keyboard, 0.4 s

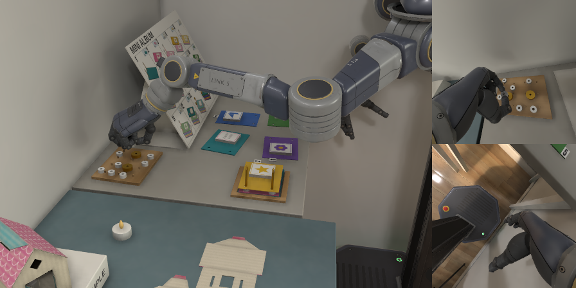R 463 639 1350, 62 76 -18, -76 64 9, 96, tips 15 -12 123, 21 106 124, 4 106 125, -13 107 122, -28 104 102. L -196 533 1007, -5 97 23, 98 0 19, 3, tips 18 -33 106, 18 -59 108, 6 -44 63, -10 -41 57, -22 -41 51. Base. Camera 1401, 0 46 89, 100 0 0

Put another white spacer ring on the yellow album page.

L> d82 r7 s28 e16 x3 ring -1 -1 -1
